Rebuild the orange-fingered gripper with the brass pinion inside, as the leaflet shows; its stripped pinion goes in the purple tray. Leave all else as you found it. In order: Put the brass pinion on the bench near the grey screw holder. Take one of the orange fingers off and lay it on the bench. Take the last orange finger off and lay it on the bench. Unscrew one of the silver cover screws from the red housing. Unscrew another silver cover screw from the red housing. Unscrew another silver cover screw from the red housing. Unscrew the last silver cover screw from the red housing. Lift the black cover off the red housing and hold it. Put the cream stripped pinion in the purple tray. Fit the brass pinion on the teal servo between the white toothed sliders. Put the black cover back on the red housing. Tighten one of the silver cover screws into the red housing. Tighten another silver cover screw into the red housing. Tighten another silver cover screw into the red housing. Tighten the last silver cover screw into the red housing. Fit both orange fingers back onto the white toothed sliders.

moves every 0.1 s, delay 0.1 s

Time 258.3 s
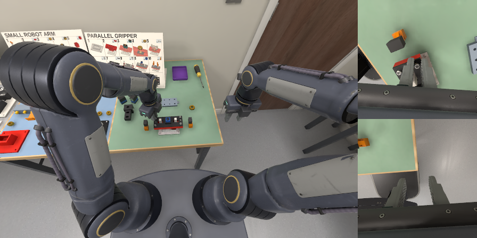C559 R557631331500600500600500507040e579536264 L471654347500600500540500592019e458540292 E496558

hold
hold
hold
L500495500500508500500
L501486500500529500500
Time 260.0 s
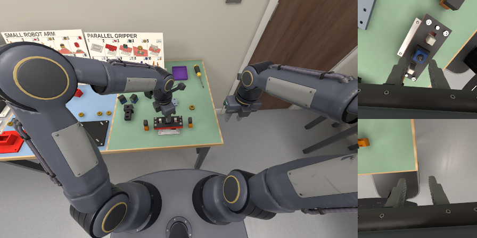C559 R557631331500600500600500507040e579536264 L487647343500600500540500408040e444542296 E496558

L501518499500519499500
L500512499500508500500
L500505499
hold
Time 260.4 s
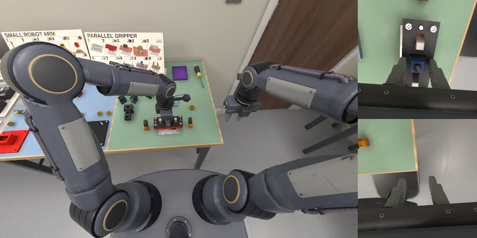C559 R557631330500600500600500507040e579536264 L489654343500600500507500400040e444546301 E496558

hold
hold
L499499499500500500460
hold
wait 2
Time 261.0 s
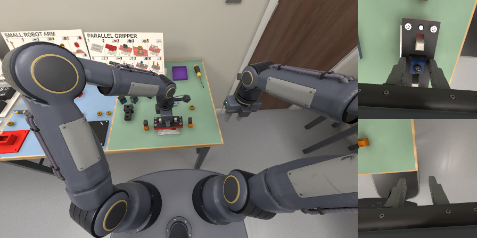C559 R557631330500600500600500507040e579536264 L488654343500600500507500400040e444546301 E496558

hold
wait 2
L500498500
L500496500
L500495499
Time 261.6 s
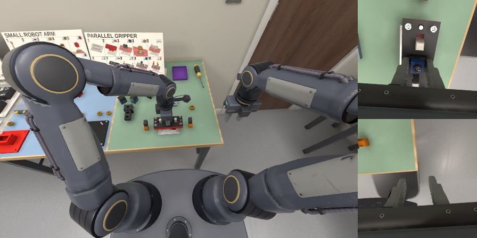C559 R557631330500600500600500507040e579536264 L488654343500600500507500400029e444546301 E496558

L500496499
hold
hold
L499499499
